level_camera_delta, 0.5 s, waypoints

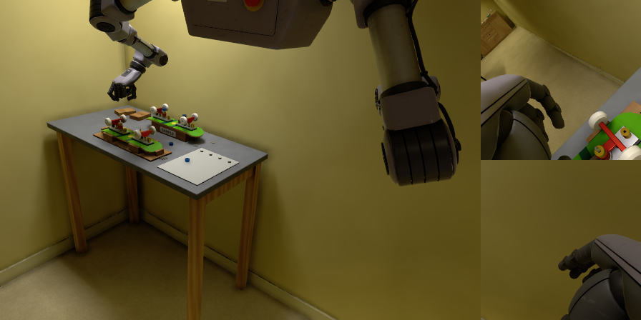R 477 343 841, 0 100 0, 57 0 82, 96, tips 15 -12 123, 26 105 124, 5 106 125, -16 106 122, -40 102 103. L -447 396 1316, 0 100 0, 72 0 69, 17, tips 15 -24 108, 23 -69 109, 5 -43 74, -11 -41 65, -27 -38 59. Base. Camera 1348, 4 43 90, 100 -8 0

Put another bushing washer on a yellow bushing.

R501500500500500500500t500500500 L579509512491573498499t500501500i500499500m500500500r500500500l500500500 B500500500
